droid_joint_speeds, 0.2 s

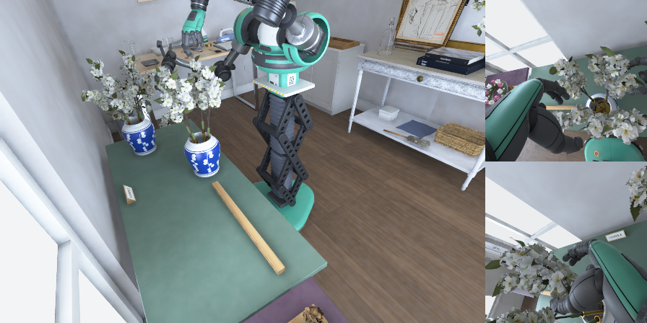R joints 22 30 -2 100 87 -70 51, 509 -146 1219, -13 98 -17, 95 7 -30, 68, tips 15 5 125, 24 88 126, 7 88 125, -10 40 66, -21 39 59. L joints 121 20 -87 97 96 -103 104, 401 -18 1361, -15 -17 -97, -87 -45 21, 68, tips 15 -5 124, 24 -88 125, 6 -88 125, -10 -40 66, -21 -39 59. Torso joints 427. Base. Camera 786 1019 1591, -37 -71 -60, -85 52 -9

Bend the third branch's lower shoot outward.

[-0.01, 0.01, 0.01, 0.02, 0.01, 0.00, 0.00, 0.29, 0.000, 0.000, 0.000, 0.000, 0.000, 0.000, 0.000, 0.000, 0.000, 0.000, 0.000, 0.000, 0.000, 0.000, 0.000, 0.00, -0.01, 0.01, 0.01, 0.00, -0.01, 0.01, 0.29, 0.000, 0.000, 0.000, 0.000, 0.000, 0.000, 0.000, 0.000, 0.000, 0.000, 0.000, 0.000, 0.000, 0.000, 0.000, 0.000, 0.000, 0.000, 0.00]
